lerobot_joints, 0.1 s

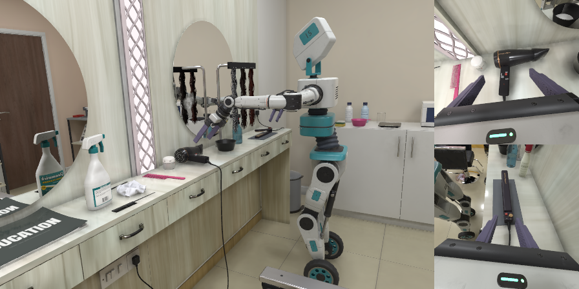R joints 29 66 -8 62 -71 103 -85, 444 -467 975, 17 72 -67, 96 -28 -5, 51. L joints 65 87 -64 90 -93 50 -2, 553 556 1017, 66 0 -75, -6 -100 -5, 128. Torso joints 389. Base. Camera -230 2031 1332, 42 -88 -21, -91 -42 -5
{"right_j1.pos": 29.4, "right_j2.pos": 65.6, "right_j3.pos": -7.8, "right_j4.pos": 61.5, "right_j5.pos": -71.3, "right_j6.pos": 103.2, "right_j7.pos": -85.3, "right_grip.pos": 40, "left_j1.pos": 65.1, "left_j2.pos": 87.4, "left_j3.pos": -64.4, "left_j4.pos": 90.2, "left_j5.pos": -92.9, "left_j6.pos": 49.5, "left_j7.pos": -1.6, "left_grip.pos": 100, "t1.pos": 388.9, "forward.pos": 0.0, "left.pos": 0.0, "turn_left.pos": 0.0}

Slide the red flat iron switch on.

{"right_j1.pos": 38.2, "right_j2.pos": 61.5, "right_j3.pos": -14.7, "right_j4.pos": 59.2, "right_j5.pos": -76.7, "right_j6.pos": 106.0, "right_j7.pos": -91.1, "right_grip.pos": 40, "left_j1.pos": 65.0, "left_j2.pos": 87.5, "left_j3.pos": -64.4, "left_j4.pos": 90.2, "left_j5.pos": -92.8, "left_j6.pos": 49.4, "left_j7.pos": -1.7, "left_grip.pos": 100, "t1.pos": 389.2, "forward.pos": -0.2, "left.pos": 0.1, "turn_left.pos": 0.0}
